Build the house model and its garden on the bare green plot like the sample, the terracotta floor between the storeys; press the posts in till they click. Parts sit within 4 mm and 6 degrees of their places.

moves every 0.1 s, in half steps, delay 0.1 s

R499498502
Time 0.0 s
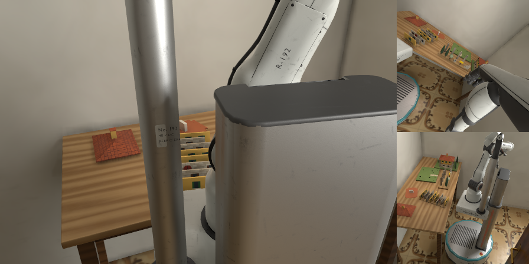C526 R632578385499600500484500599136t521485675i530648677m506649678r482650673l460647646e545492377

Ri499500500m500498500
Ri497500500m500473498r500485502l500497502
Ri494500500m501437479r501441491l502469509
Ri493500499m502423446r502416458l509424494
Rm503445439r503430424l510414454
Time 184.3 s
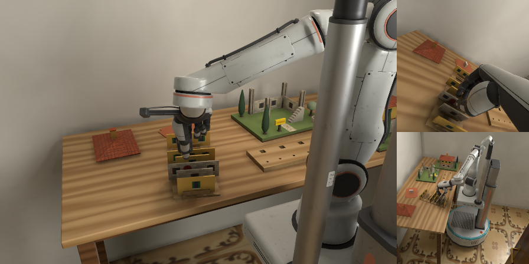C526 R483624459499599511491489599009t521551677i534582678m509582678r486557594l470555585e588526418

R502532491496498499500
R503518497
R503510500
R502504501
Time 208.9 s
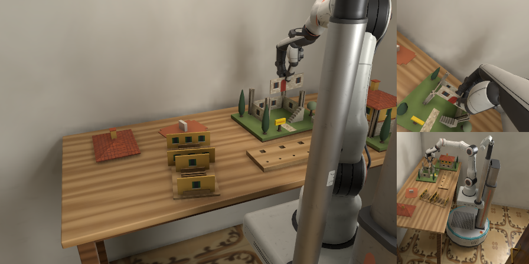C526 R579602563501600505460495591000t521556677i534576679m509577678r486561579l469560572e579526431

hold
R500498497
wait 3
R500498497
hold
hold
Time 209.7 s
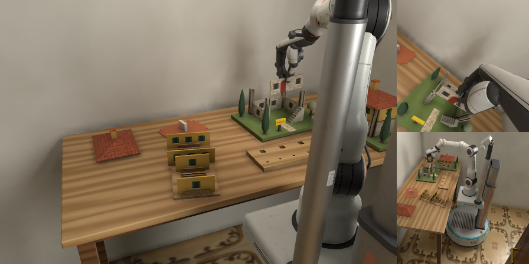C526 R579602563501600505460495591000t521556677i534576679m509577678r486561579l469560572e579526430

Rl501499502
hold
hold
Rl501499502
hold
hold
Rl501499501
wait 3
R500500497502502501500
R501504496503504503500
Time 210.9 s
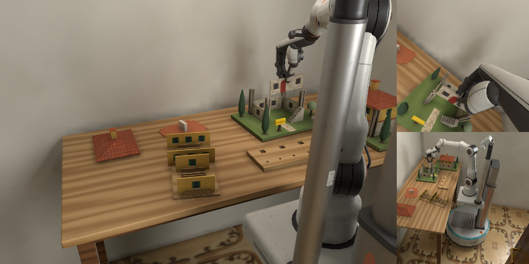C526 R579602563500600505460495591000t521556677i534576679m509577678r486561580l469557575e579526430

R503508497503504503500
R503512497
R500512497
R498508499
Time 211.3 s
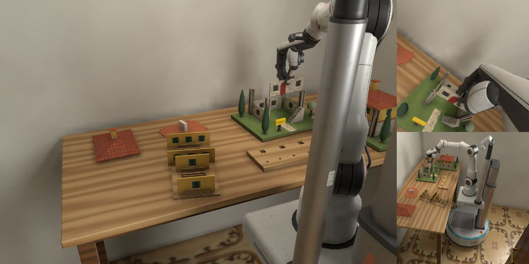C526 R579605563499600507462493592000t521556677i534576679m509577678r486561580l469557575e579526429

R498504499
R498504499
R500506497
R501506498
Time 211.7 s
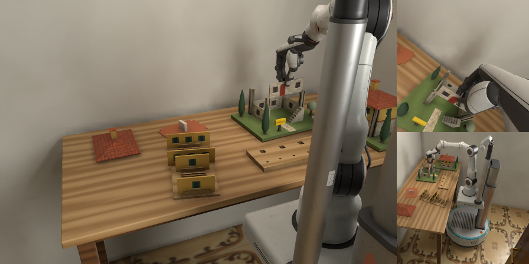C526 R579606563499600507462493592000t521556677i534576679m509577678r486561580l469557575e579526429

R501504498500500503500
R501504498
hold
R500500500
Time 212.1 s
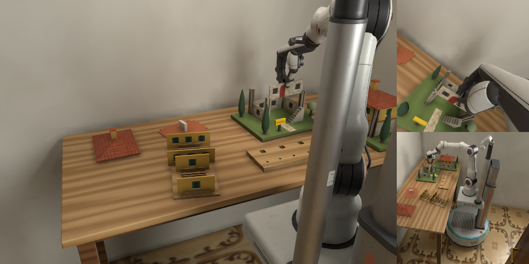C526 R579607563498600507462493592000t521556677i534576679m509577678r486561580l469557575e579526430

hold
hold
R501508498499500502500
R503520500
R502532501499500502500
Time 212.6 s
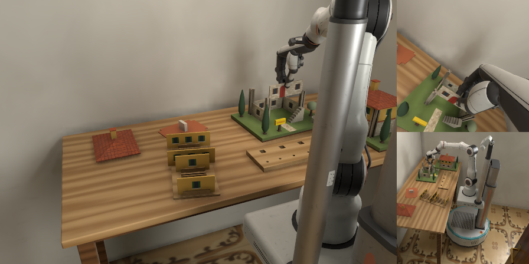C526 R579608563498600506462493592000t521556677i534576679m509577678r486561580l469557575e579526430

R500538500
R500548497
R500556497502500501500
R500558500
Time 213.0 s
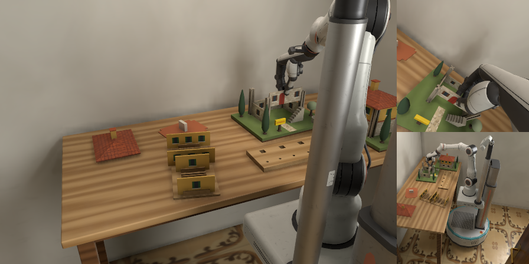C526 R579617563497600505462494592000t521556677i534576679m509577678r486561580l469557575e580527433

R501558498
R501554498
R500546500
R498530499
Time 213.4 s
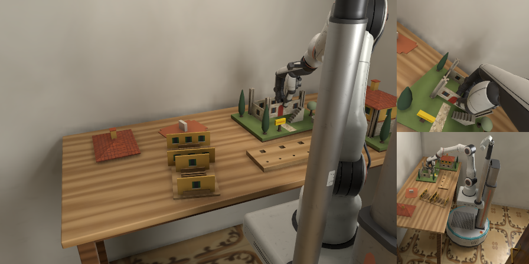C526 R580630563496600506462493592000t521556677i534576679m509577678r486561580l469557575e581527437

R498518499
R501510498
R501506498
hold
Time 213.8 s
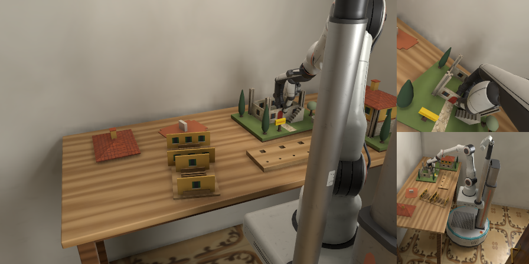C526 R579635563496600506462493592000t521556677i534576679m509577678r486561580l469557575e581528439

hold
Rt501508498i499496499m500497499l500499501
Rt500499500i500499500m500499500l500500501
Ri500501500m500501500l500501500
Rt500499500i500502500m500502500l501501500
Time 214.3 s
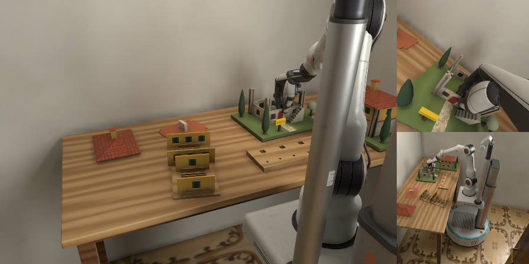C526 R580635563496600506462493592002t521554677i534577679m509578678r486561580l469557575e581528439

Rt500499500i500503500m500503500l501500500
Rt500498500i500503500m500503500
Rt500492500i500509500m500508500r500497504l501498503
Rt500489500i500512500m500511500r500498504l501499505
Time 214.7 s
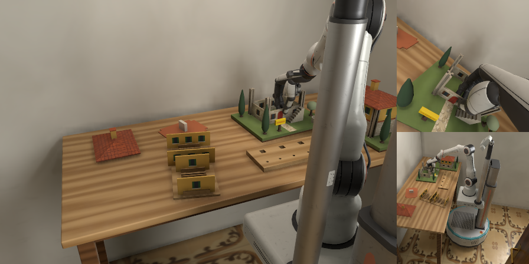C526 R580635563496600506462493592007t521552677i534580679m509581678r486561580l469557575e581528439

Rr500497509
Rr500500506l501500502
Ri500501500r500499504l501500502
Ri500500499r500500503l500500504
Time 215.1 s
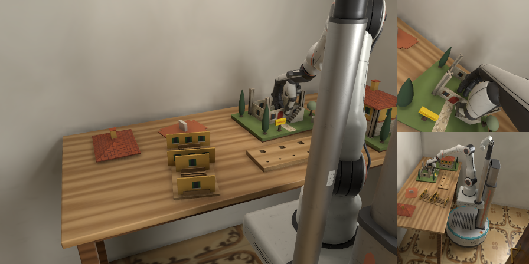C526 R580635563496600506462493592028t521542677i534591679m509591678r486558588l470556580e581528439

hold
Rr500500503
Rr500500503l501500502
hold
Rr500499502
hold
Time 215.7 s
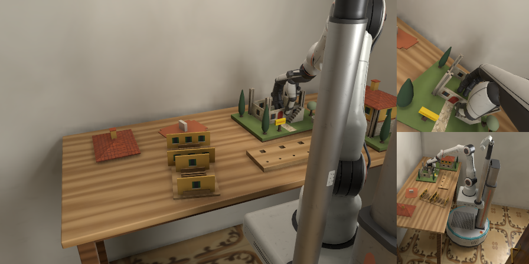C526 R580635563496600506462493592028t521542677i534591678m509591678r486558593l470556585e581528439

R498488499
R498470499
R496446499500502500500
R489426498500504500500
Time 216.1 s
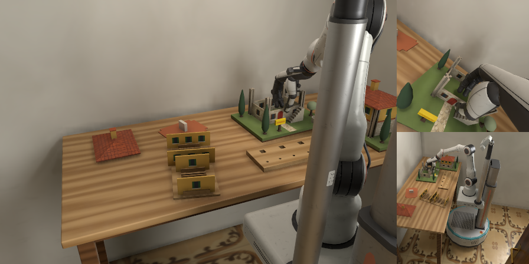C526 R579631563496600506462493592028t521542677i534591678m509591678r486557594l470556585e581528438

R469422496498510499500
R444432494498520499500
R432448493498526499500
R429466493500526500500
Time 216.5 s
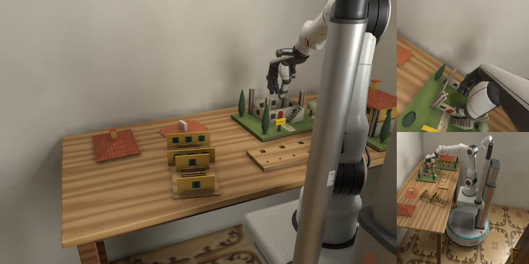C526 R571616562497600506473494596028t521542677i534591678m509591678r486557594l470556585e579526430

R430482495500526500500
R433494495499524502500
R430498495499524502500
R430502495500526500500
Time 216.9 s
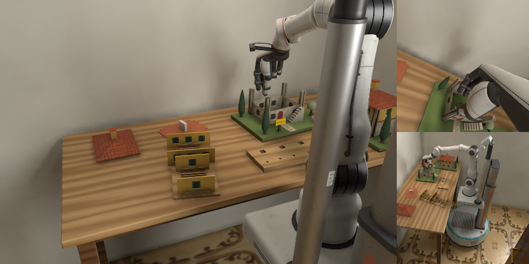C526 R556613561498600506492494599028t521542677i534591678m509591678r486557594l470556585e577526425

R427504495500526500500
R425506495500528500500
R416508493500532500500
R406512492500534500500
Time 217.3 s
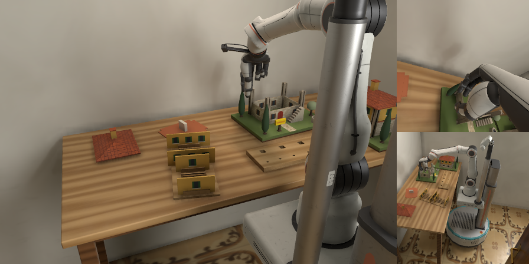C526 R539614560500600506513494599028t521542677i534591678m509591678r486557594l470556585e574526428

R400510492500536500500
R400512492497536500500
R402512494497536500500
R402512494499536502500
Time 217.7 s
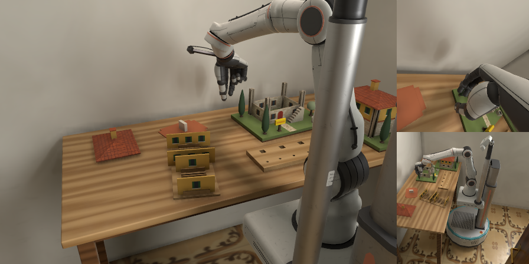C526 R517616559502600505539495592028t521542677i534591678m509591678r486557594l470556585e565528438

R400512492499536502500
R403514492497536500500
R402520494497536500500
R405530494497534503500
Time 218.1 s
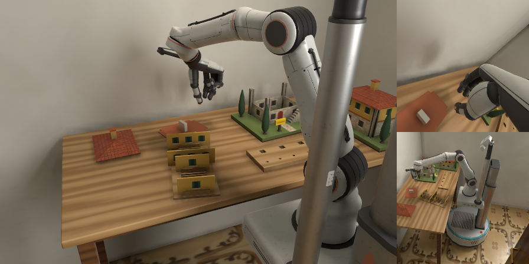C526 R495619557503600504564495577028t521542677i534591678m509591678r486557594l470556585e549536450

R415546494497530503500
R430558495499526502500
R456560496499516502500
R480550498499508502500
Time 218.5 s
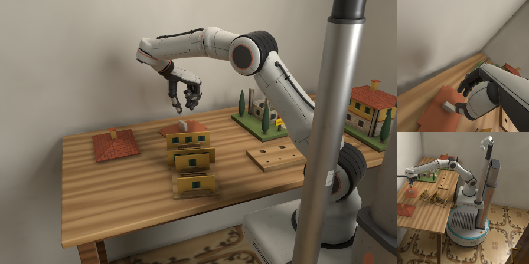C526 R477630556504600504579495561028t521542677i534591678m509591678r486557594l470556585e530551461

R493534499
R499520502
R503510500
R503506500
